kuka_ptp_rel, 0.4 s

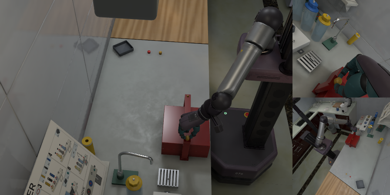R joints -74 49 -13 78 -35 37 81, 395 532 181, 1 -1 -100, 98 20 1, 5, tips 15 32 124, 16 60 125, 6 44 72, -10 40 64, -21 39 58. Torso joints 745. Base. Camera 478 1331 1363, 7 -64 -76, -99 -11 0

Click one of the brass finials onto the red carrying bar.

GRIP(0.0)
SET_middle({middle_x 0.1, middle_y 0.3, middle_z -3.8})
SET_ring({ring_x 0.0, ring_y 0.0, ring_z -1.7})
SET_little({little_x 0.8, little_y 1.0, little_z -3.0})
